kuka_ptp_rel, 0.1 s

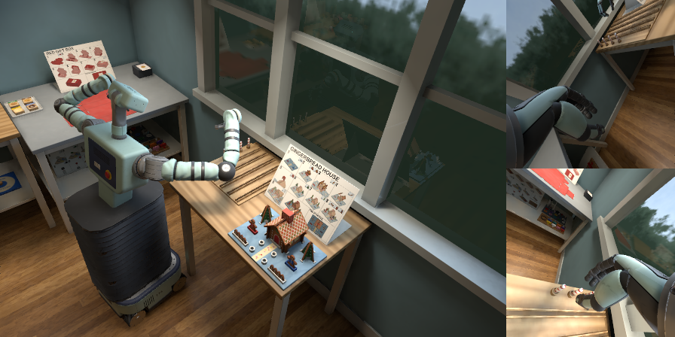R joints 73 64 -30 96 120 -97 22, 562 -207 193, 0 0 -100, 61 79 0, 26, tips 13 20 104, 17 59 105, 4 58 105. L joints -15 86 63 135 136 -97 44, 337 330 220, 0 0 -100, -88 48 0, 22, tips 12 -22 105, 18 -57 105, 4 -57 105. Torso joints 182. Base. Camera -579 -1328 1297, 60 49 -64, 66 -75 5

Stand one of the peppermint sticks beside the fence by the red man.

R: PTP_REL {A1 -1.35, A2 -1.92, A3 -0.72, A4 0.01, A5 -3.13, A6 1.81, A7 -0.56}
L: GRIP(21.6)
